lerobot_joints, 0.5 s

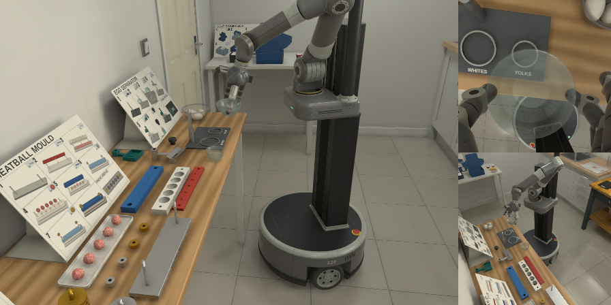R joints -102 37 -108 141 36 51 53, 435 29 997, 28 -8 -96, -26 -97 1, 100, tips 0 -67 176, 30 98 175, 0 56 178, -30 98 175. Torso joints 734. Base. Camera 661 1611 1556, -12 -89 -45, -99 15 -5
{"j1.pos": -102.1, "j2.pos": 37.3, "j3.pos": -107.8, "j4.pos": 141.1, "j5.pos": 35.9, "j6.pos": 51.1, "j7.pos": 52.6, "grip.pos": 65, "thumb_x.pos": 0.0, "thumb_y.pos": -67.1, "thumb_z.pos": 176.1, "index_x.pos": 30.3, "index_y.pos": 98.1, "index_z.pos": 175.2, "middle_x.pos": 0.0, "middle_y.pos": 55.9, "middle_z.pos": 177.8, "ring_x.pos": -30.3, "ring_y.pos": 98.1, "ring_z.pos": 175.2, "t1.pos": 733.5, "forward.pos": 0.0, "left.pos": 0.0, "turn_left.pos": 0.0}

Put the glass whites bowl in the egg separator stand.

{"j1.pos": -86.3, "j2.pos": 28.0, "j3.pos": -81.9, "j4.pos": 130.0, "j5.pos": 39.7, "j6.pos": 40.9, "j7.pos": 44.1, "grip.pos": 55, "thumb_x.pos": 0.0, "thumb_y.pos": -54.1, "thumb_z.pos": 177.1, "index_x.pos": 30.3, "index_y.pos": 94.2, "index_z.pos": 176.6, "middle_x.pos": 0.0, "middle_y.pos": 37.9, "middle_z.pos": 176.8, "ring_x.pos": -30.3, "ring_y.pos": 94.2, "ring_z.pos": 176.5, "t1.pos": 732.9, "forward.pos": 0.0, "left.pos": 0.0, "turn_left.pos": 0.0}
